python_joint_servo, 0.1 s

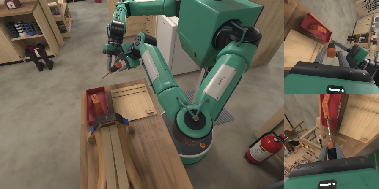R joints 83 35 -83 114 69 -63 -32, 579 -14 295, 34 45 -82, -83 -26 -49, 27. L joints 76 38 -74 128 -129 72 112, 539 23 340, 55 -46 -70, 17 -76 63, 44. Torso joints 774. Base. Camera 583 676 798, -16 -67 -73, -96 26 -3
right.servo_j([1.440, 0.614, -1.457, 1.986, 1.212, -1.108, -0.550])
right.gripper.move(0.027)
left.servo_j([1.324, 0.660, -1.293, 2.237, -2.248, 1.251, 1.960])
left.gripper.move(0.044)
torso.move(0.774)
base.move(0.000, 0.000, 0.000)

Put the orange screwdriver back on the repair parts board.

right.servo_j([1.447, 0.614, -1.466, 1.993, 1.207, -1.119, -0.565])
right.gripper.move(0.016)
left.servo_j([1.385, 0.721, -1.253, 2.319, -2.155, 1.290, 1.980])
torso.move(0.773)
